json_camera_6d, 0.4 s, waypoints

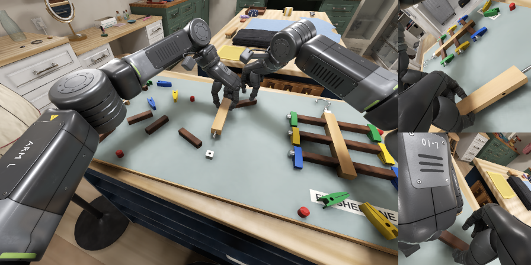R 173 -140 578, 2 70 72, -28 -69 67, 25, tips 15 19 125, 15 74 126, 6 44 74, -10 40 66, -21 39 60. L 87 -89 545, 3 69 72, -95 -20 23, 14, tips 15 -26 124, 15 -66 125, 7 -45 63, -10 -43 56, -22 -41 51. Base. Camera 390, -2 -69 -72
{"right": {"position": [0.173, -0.140, 0.578], "rotation": [-0.961, 0.213, -0.178, -0.277, -0.685, 0.674], "gripper": 0.025, "thumb": [0.015, 0.019, 0.125], "index": [0.015, 0.074, 0.126], "middle": [0.006, 0.044, 0.074], "ring": [-0.010, 0.040, 0.066], "little": [-0.021, 0.039, 0.060]}, "left": {"position": [0.087, -0.089, 0.545], "rotation": [-0.305, 0.693, -0.654, -0.952, -0.203, 0.229], "gripper": 0.014, "thumb": [0.015, -0.026, 0.124], "index": [0.015, -0.066, 0.125], "middle": [0.007, -0.045, 0.063], "ring": [-0.010, -0.043, 0.056], "little": [-0.022, -0.041, 0.051]}, "base": [0.000, 0.000, 0.000]}

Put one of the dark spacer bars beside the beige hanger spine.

{"right": {"position": [0.173, -0.140, 0.578], "rotation": [-0.961, 0.213, -0.178, -0.277, -0.685, 0.674], "gripper": 0.025, "thumb": [0.015, 0.019, 0.125], "index": [0.016, 0.074, 0.126], "middle": [0.006, 0.044, 0.075], "ring": [-0.010, 0.040, 0.066], "little": [-0.021, 0.040, 0.059]}, "left": {"position": [0.088, -0.079, 0.553], "rotation": [-0.304, 0.692, -0.654, -0.952, -0.203, 0.228], "gripper": 0.000, "thumb": [0.016, -0.043, 0.120], "index": [0.017, -0.048, 0.120], "middle": [0.007, -0.044, 0.063], "ring": [-0.010, -0.043, 0.056], "little": [-0.021, -0.041, 0.052]}, "base": [0.000, 0.000, 0.000]}
